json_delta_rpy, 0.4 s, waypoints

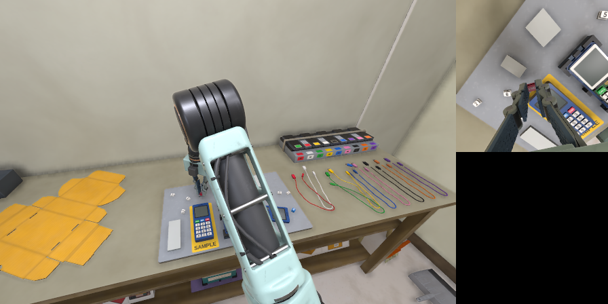R 557 88 79, 1 0 -100, -58 -82 -1, 15. Base. Camera 5 112 659, 79 -21 -57, -25 -97 0

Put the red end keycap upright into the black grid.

{"arm": {"position": {"x": -75.4, "y": -74.7, "z": 2.6}, "rotation": {"roll": 0.1, "pitch": 0.6, "yaw": 20.5}, "grip": 0.08}, "base": {"forward": 0.0, "left": 0.1, "turn_left": 0.0}}
